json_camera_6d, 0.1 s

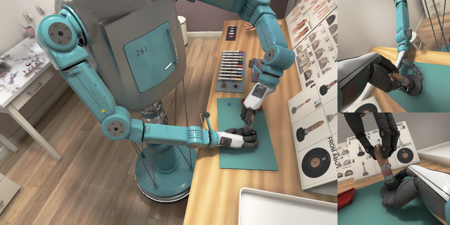R 301 87 836, 68 -14 72, 71 34 -61, 68, tips 17 13 125, 22 91 127, 5 100 125. L 296 17 756, 16 68 71, 67 -60 43, 19, tips 14 -29 124, 24 -62 125, 6 -63 125. Base. Camera 719, -14 -69 -71
{"right": {"position": [0.301, 0.087, 0.836], "rotation": [0.163, -0.929, -0.332, 0.711, 0.344, -0.614], "gripper": 0.068, "thumb": [0.017, 0.013, 0.125], "index": [0.022, 0.091, 0.127], "middle": [0.005, 0.100, 0.125]}, "left": {"position": [0.296, 0.017, 0.756], "rotation": [-0.724, -0.413, 0.553, 0.672, -0.605, 0.428], "gripper": 0.019, "thumb": [0.014, -0.029, 0.124], "index": [0.024, -0.062, 0.125], "middle": [0.006, -0.063, 0.125]}, "base": [0.000, 0.000, 0.000]}

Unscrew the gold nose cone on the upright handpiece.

{"right": {"position": [0.301, 0.088, 0.836], "rotation": [0.173, -0.925, -0.338, 0.713, 0.354, -0.605], "gripper": 0.052, "thumb": [0.021, 0.044, 0.119], "index": [0.016, 0.081, 0.128], "middle": [0.009, 0.080, 0.125]}, "left": {"position": [0.294, 0.017, 0.757], "rotation": [-0.924, -0.162, 0.346, 0.353, -0.709, 0.610], "gripper": 0.004, "thumb": [0.017, -0.041, 0.121], "index": [0.023, -0.056, 0.123], "middle": [0.006, -0.056, 0.123]}, "base": [0.000, 0.000, 0.000]}
